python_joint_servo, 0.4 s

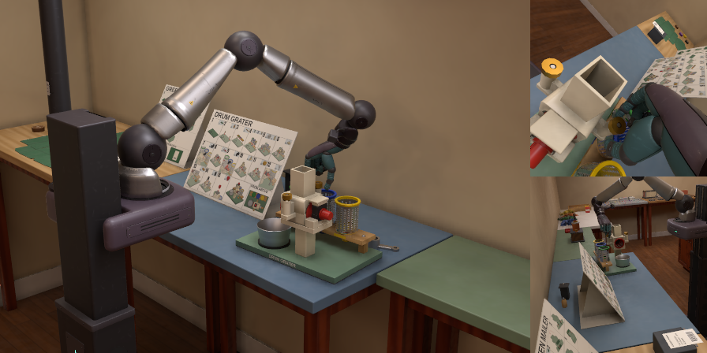R joints 10 54 -24 70 45 90 -145, 548 -127 1091, 0 -1 -100, -22 98 -1, 21, tips 15 22 124, 15 72 126, 6 44 74, -10 41 66, -22 39 59. Torso joints 852. Base. Camera -870 -1382 1759, 66 68 -32, 72 -69 0
arm.servo_j([0.179, 0.946, -0.424, 1.216, 0.793, 1.568, -2.534])
arm.gripper.move(0.021)
arm.move_thumb(0.015, 0.022, 0.124)
arm.move_index(0.015, 0.072, 0.126)
arm.move_middle(0.006, 0.044, 0.074)
arm.move_ring(-0.010, 0.041, 0.066)
arm.move_little(-0.022, 0.039, 0.059)
torso.move(0.852)
base.move(0.000, 0.000, 0.000)

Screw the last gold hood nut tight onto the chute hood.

arm.servo_j([0.160, 1.000, -0.421, 1.109, 0.673, 1.679, -2.695])
arm.move_thumb(0.014, 0.022, 0.124)
arm.move_middle(0.006, 0.045, 0.074)
arm.move_little(-0.021, 0.039, 0.059)
